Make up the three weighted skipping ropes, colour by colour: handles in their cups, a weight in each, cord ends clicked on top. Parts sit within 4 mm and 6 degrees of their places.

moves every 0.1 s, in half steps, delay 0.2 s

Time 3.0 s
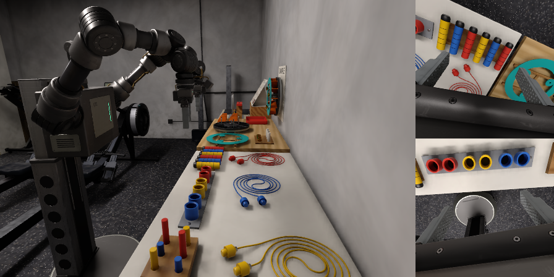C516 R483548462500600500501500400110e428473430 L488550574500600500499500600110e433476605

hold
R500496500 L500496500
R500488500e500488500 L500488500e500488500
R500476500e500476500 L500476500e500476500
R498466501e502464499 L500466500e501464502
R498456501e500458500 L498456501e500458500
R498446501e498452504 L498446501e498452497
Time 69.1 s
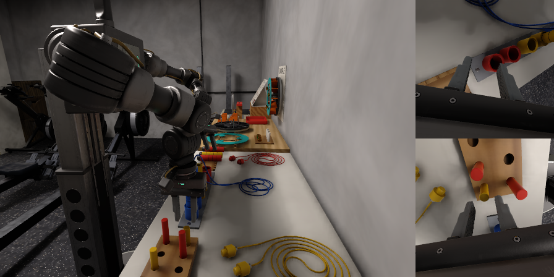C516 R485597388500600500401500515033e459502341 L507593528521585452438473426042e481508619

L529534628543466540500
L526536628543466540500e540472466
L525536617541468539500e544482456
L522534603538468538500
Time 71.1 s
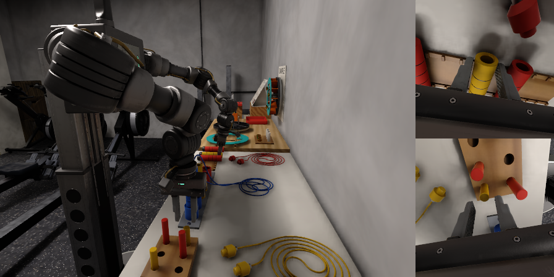C516 R485597388500600500401500515033e459502341 L516618572483599503485500401035e495510602

L502500499500500500495
hold
L500500500500500500495
L500496500
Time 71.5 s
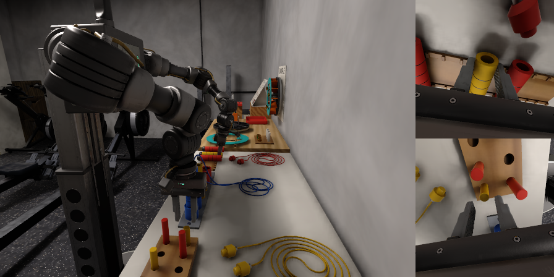C516 R485597388500600500401500515033e459502341 L516618572483599502485500401033e495510602

L500484500500500500504
L499466498499502498500
L497440483492506491500
L494420462485512481500
L488410426475520468500e463452560
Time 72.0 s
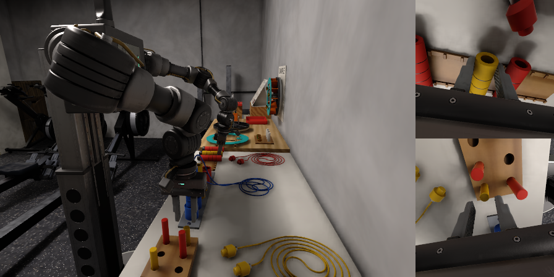C516 R485597388500600500401500515033e459502341 L516614571484599502484500401032e494506605

L481414398467526459500e457464559
L478424377463530455500e459488549
L477430366459532452500e462506538
L475440363459532452500
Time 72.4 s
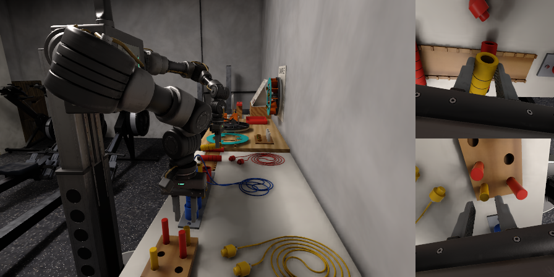C516 R485597388500600500401500515033e459502341 L514597556506599485468488406032e486499616

L472446362461532451500
L469450357461532451500
L468454355459532452500
L468458355459532452500e471608485
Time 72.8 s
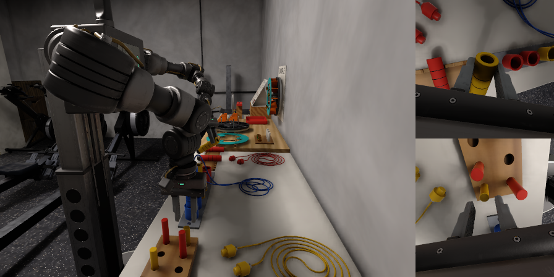C516 R485597388500600500401500515033e459502341 L508585528531584456443479420032e481507619

L467462358461530451500e466624469
L464466355460530449500e462638450
L464474360460530449500e461638435
L467486374462528453500e467620429
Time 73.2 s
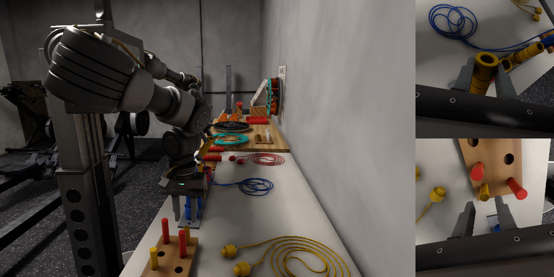C516 R485597388500600500401500515033e459501341 L502576500541557429421483441032e476529613

L472498394467524459500e473594432
L479510427475518468500e479566447
L484520456483512478500
L492518482491508489500
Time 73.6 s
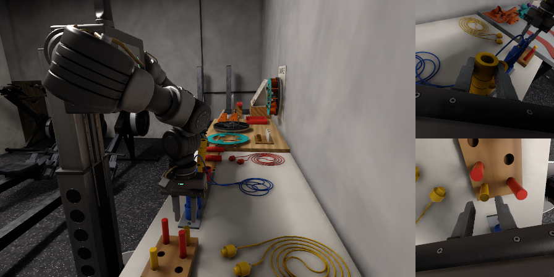C516 R485597388500600500401500515033e459502341 L495573476539525411409496459032e471548600

hold
hold
hold
hold
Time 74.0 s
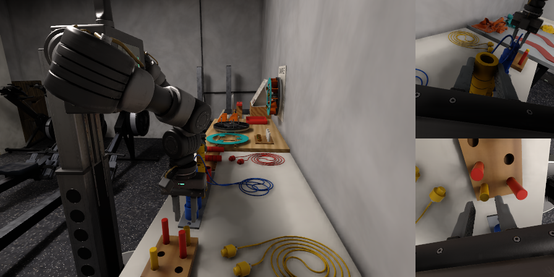C516 R485597388500600500401500515033e459502341 L494576473536517408407500464032e470551598

L500508500
L500516500
L500528500
L500534500
L499536498
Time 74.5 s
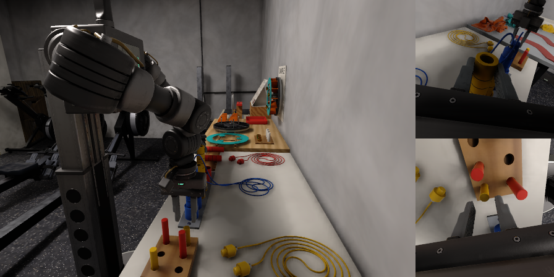C516 R485597388500600500401500515033e459502341 L494578472536517408407500464032e469552598

L498536501
L498536501
L501534502
L500530500
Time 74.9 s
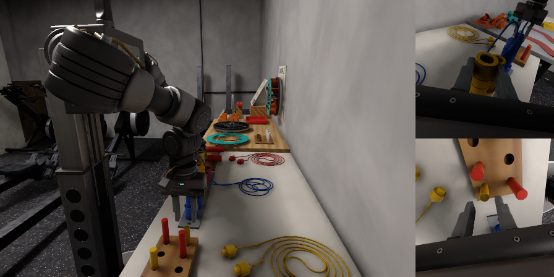C516 R485597388500600500401500515033e459502341 L494585472536517408407500464032e467555596

L500522500
L500512500
hold
L500500500
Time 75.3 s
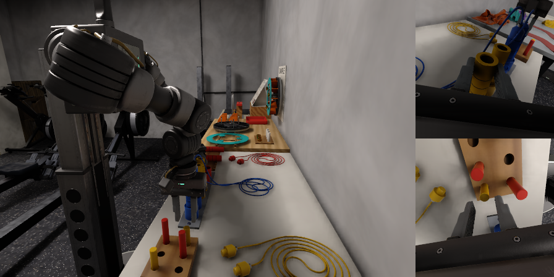C516 R485597388500600500401500515033e459502341 L494591472536517408407500464032e466556595

hold
hold
R500518500 L500500500500500500490
R500536500
R500542500
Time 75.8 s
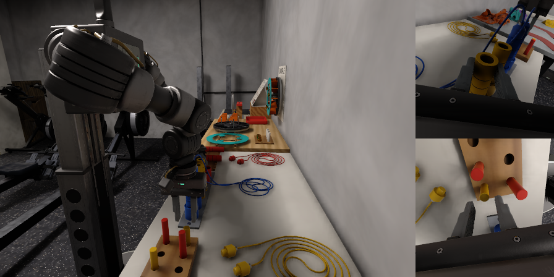C516 R485598388500600500401500515033e459502341 L494591472536517408407500464032e466556595

R500534500500500500467 L500500500500500500510
R500520500
hold
hold
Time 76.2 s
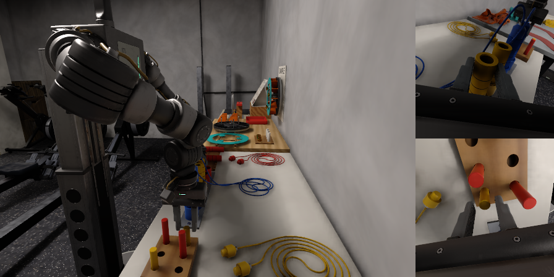C516 R485605388500600500401500515031e460506342 L494591472536518408407500464042e465556595

R498500501
hold
R498498501 L498498504
R498484501 L491486521
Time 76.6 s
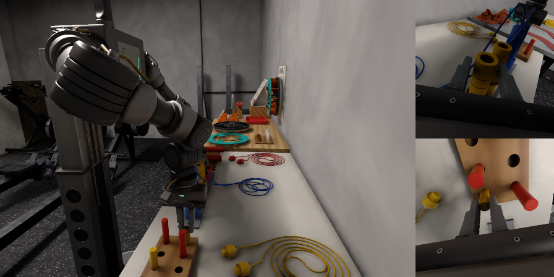C516 R485606388500600500401500515017e459506342 L494591472536517408407500464042e465556595

R500466500 L484474541501498502500
R501444502 L489470557508494509500
R505432502 L498474565515490519500e502452556
R533432509 L513484575524484530500e515436558
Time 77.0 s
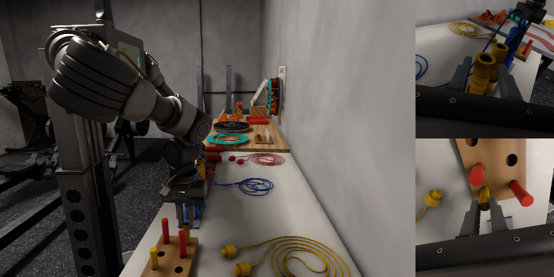C516 R485601388500600500401500515017e459505342 L492588478537519409407500463042e464554599

R566438520e551456529 L523498588533478541500
R584438551e582440552 L529510596537476548500
R582436580e600432574 L532518597537476548500
R569434606499490498500 L531522600537474548500
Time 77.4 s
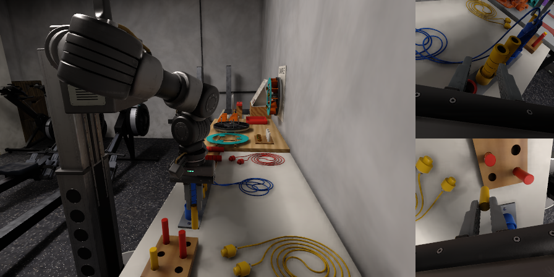C516 R495587393500600501401500515017e467494345 L495586496540547421416485448042e468538613

R554438619499478498500e596434600 L530524601538474547500e534440511
R537446626500464500500e587440609 L529526599539474549500e571398492
R527450629500454500500e579432619 L529530599539474549500e585388475
R519456634500448500500e567446623 L534528600542474550500
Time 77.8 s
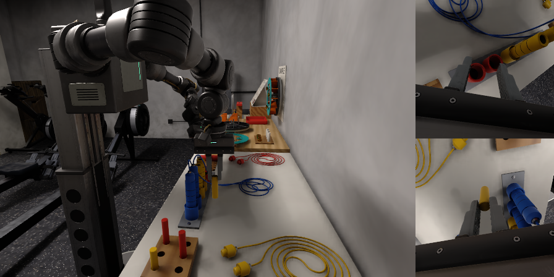C516 R507575415500600499400500501017e487481365 L501591515531576443433475430042e476522617

R509462633499446498500e556458622 L530534598540474551500
R496466638500446500500e546470621 L528532597540474551500
R485468640500446500500 L526532598540474551500
R471478639500446500500 L525532596540476551500
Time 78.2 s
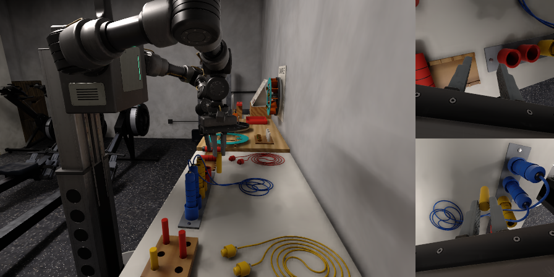C516 R510567442501600499406500465017e499472389 L508596534511595470455478414042e489505611

R456490629502448499500 L524532590539476549500
R443502606502450499500 L521532578537476545500
R436512578500456500500 L515530563533478541500
R442514544500468500500 L507526540525484532500
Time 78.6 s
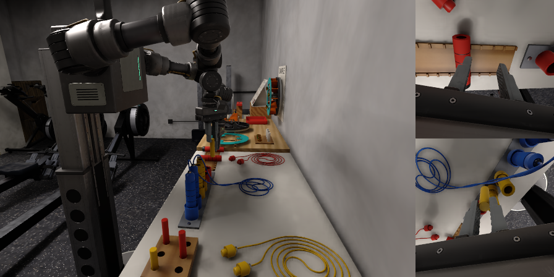C516 R502564468501600499425501434017e504470413 L513603552482598495476491403042e498503600

R457514522500478500500 L503520521516490521500e527508443
R478508506 L500512509
R491504500 L501504502504498502500
hold
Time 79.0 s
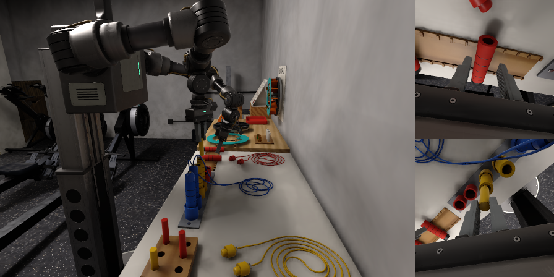C516 R493567475502600499438500422017e504472422 L514607558467594505485500401042e503504589

hold
hold
R500506500501500502500
R500514500502500503500
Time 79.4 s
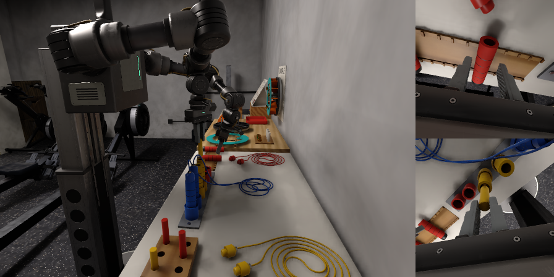C516 R493567474501600499437500422017e504472422 L514607559467594505485500401042e503505589

R500526500
R500532500
R498542501
R498548501
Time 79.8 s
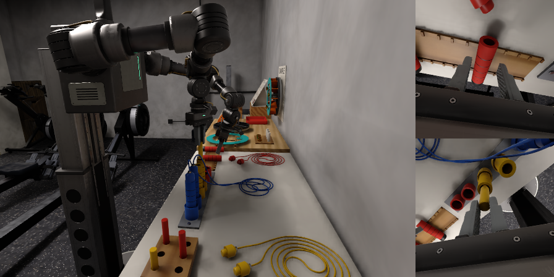C516 R493572474500600500437500422017e505477421 L514607558467594505485500401042e503505589

R497552499
R499550498
R500536500
R500522500
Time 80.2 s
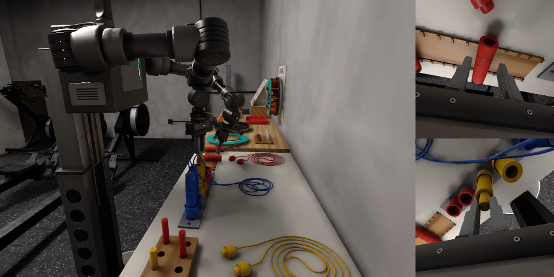C516 R493582474500600500437500422017e505485422 L514607558467594505485500401042e503505589

R500510500
hold
hold
hold
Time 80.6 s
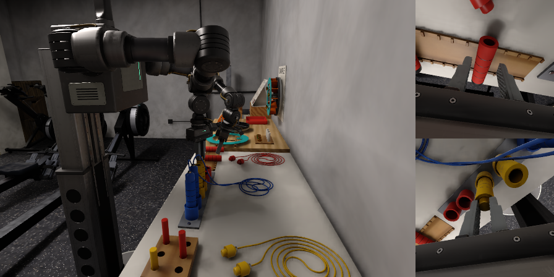C516 R493585474500600500437500422017e505488423 L514607558467594505485500401042e503505589

hold
hold
R498500501500500500516
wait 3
R500488500
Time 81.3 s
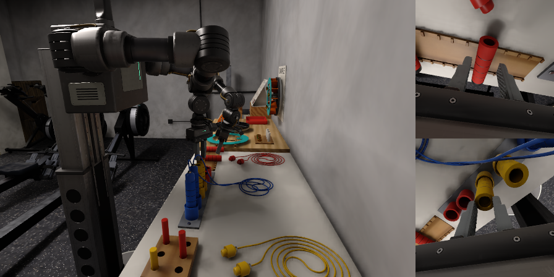C516 R493586475500600500437500422033e505488423 L514607558467594505485500401042e503505589

R500468500
R507444492e499446487
R518428476
R526426448
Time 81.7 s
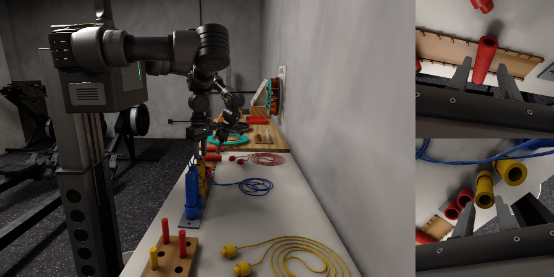C516 R493582475500600500437500422033e505483422 L514607558467594505485500401042e503505589

R521438415
R510458384500502500500
R498478370500506500500
R488496369500510500500
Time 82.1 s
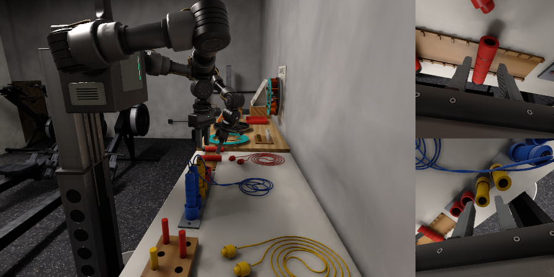C516 R497568462500600500437500422033e503471405 L514607559467594505485500401042e503505589

R482506372498516501500
R478516372498518501500e449508375
R476522373498520501500e441514380
R472526373500520500500e429520379
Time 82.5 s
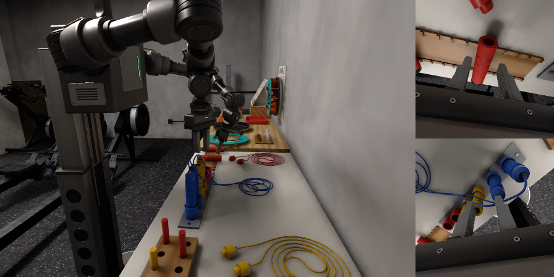C516 R495567436500600500431500428033e494472379 L514607558467594505485500401042e503505589

R471530376500520500500e420526384
R467536376500520500500e411532392
R464540380498520501500e405532398 L500500500
R463542383498520501500
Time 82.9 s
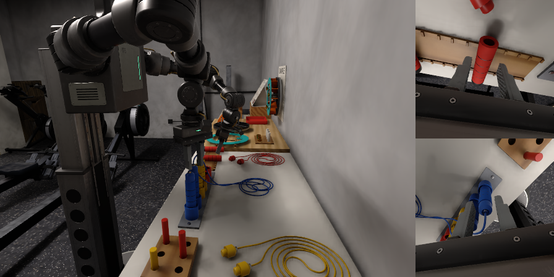C516 R489573411500600501422500438033e478477355 L514607558467594505485500401042e503505589

R459546383500520500500
R455552388500520500500
R451556394499520498500e380546435
R449558407497518499500
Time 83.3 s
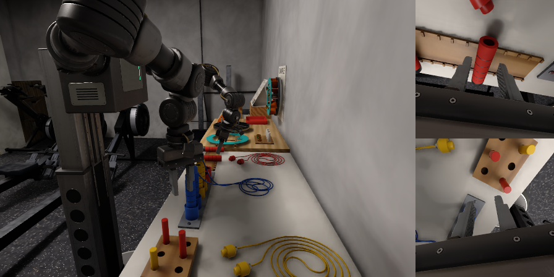C516 R481582388500600501414500449033e456484338 L514607558467594505485500401042e503505589

R449556426498516501500
R456548451500514500500
R466538473499512498500
R478522490
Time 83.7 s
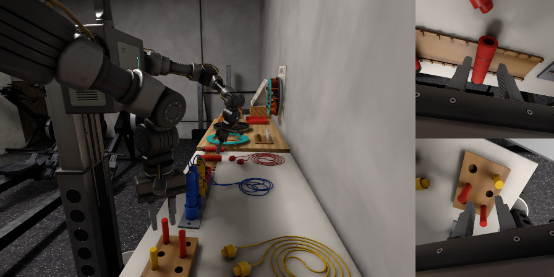C516 R471593371499600500408499460033e438491330 L514607558467594505485500401042e503505589

R490508499
hold
R501500502
hold
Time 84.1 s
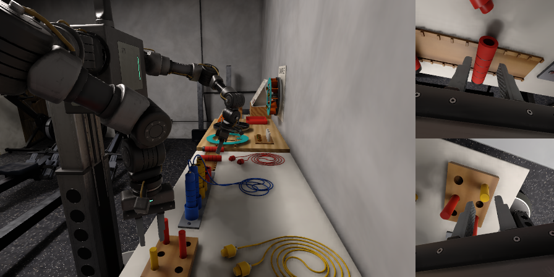C516 R467597368500600500407500464033e435493330 L514607558467594505485500401042e503505589

R500502500
R500518500
R500534500
R500540500501500502500
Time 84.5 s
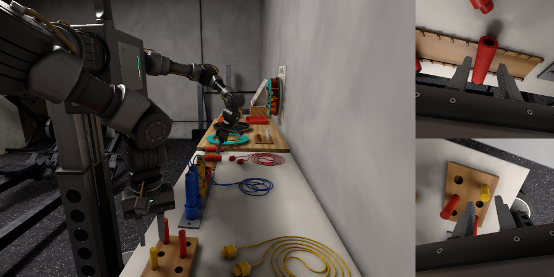C516 R467599368500600500407500463033e436493330 L514607558467594505485500401042e503505589

R500534500500500500467
R501520502
R498508501
hold
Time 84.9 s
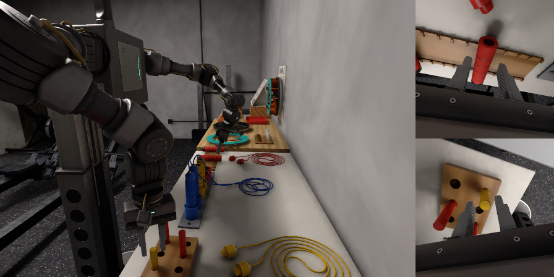C516 R467605368500600500407500464033e439496331 L514607558467594505485500401042e503505589

hold
hold
hold
hold
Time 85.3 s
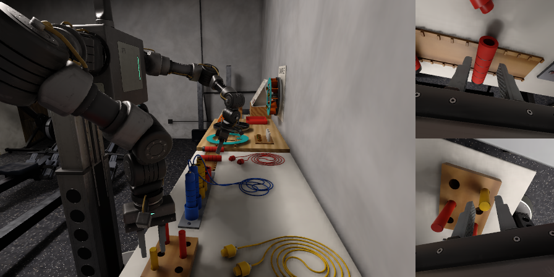C516 R467606369500600500407500464026e439496331 L514607558467594505485500401042e503505589

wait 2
R500496500
R500482500
R500466500
R500446500
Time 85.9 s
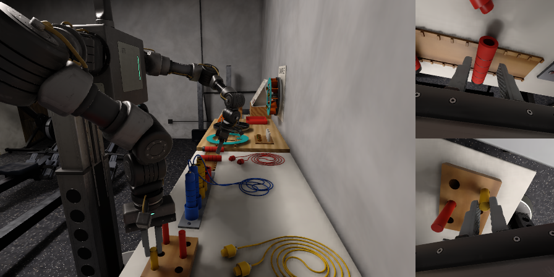C516 R467605368500600500407500463017e438496331 L514607558467594505485500401042e503505589

R503432501
R519418505
R537410516
R550404536
